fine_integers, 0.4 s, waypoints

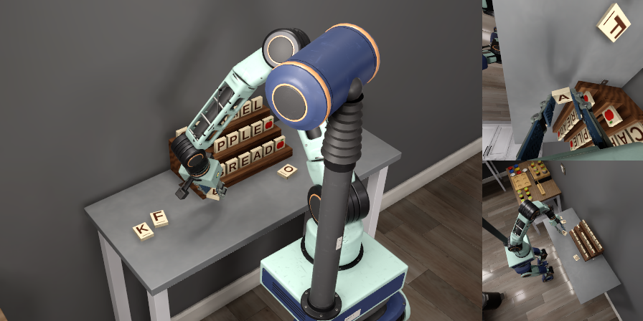R 442 63 84, 26 -42 -87, 85 53 0, 39. Base. Camera -667 789 1245, 63 -47 -62, -59 -80 0
44230,6332,8441,12899,23347,-3465,3852,0,0,0

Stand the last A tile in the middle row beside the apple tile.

48805,3232,12230,21813,20136,-1633,2971,-2,-25,-1
